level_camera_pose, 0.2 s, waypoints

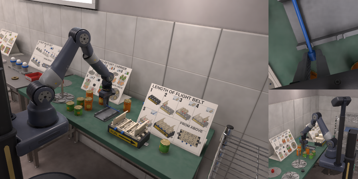R -135 661 1196, 0 100 0, -56 0 -83, 13. Base. Camera 693, 4 39 92, 99 -11 0
R466665549500600500444500417013 B500500500

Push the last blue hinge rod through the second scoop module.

R466650546501600500443500418000 B500499500
